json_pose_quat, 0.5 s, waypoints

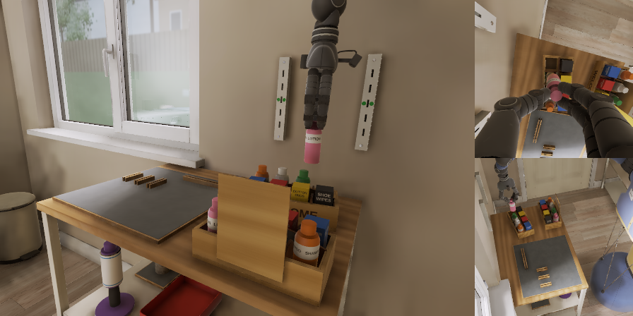R 838 -368 244, -7 -1 -100, -98 -20 7, 11, tips 0 -16 177, 15 16 178, -15 17 179. Base. Camera 178 -525 300, 85 48 -24, 50 -87 4
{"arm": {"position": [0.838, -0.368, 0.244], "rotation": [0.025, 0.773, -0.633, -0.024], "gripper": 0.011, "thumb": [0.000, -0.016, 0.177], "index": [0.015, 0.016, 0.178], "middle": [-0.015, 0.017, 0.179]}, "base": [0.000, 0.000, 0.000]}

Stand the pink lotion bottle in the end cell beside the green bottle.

{"arm": {"position": [0.849, -0.406, 0.231], "rotation": [0.028, 0.773, -0.633, -0.022], "gripper": 0.000, "thumb": [0.000, -0.007, 0.173], "index": [0.015, 0.010, 0.175], "middle": [-0.015, 0.008, 0.175]}}
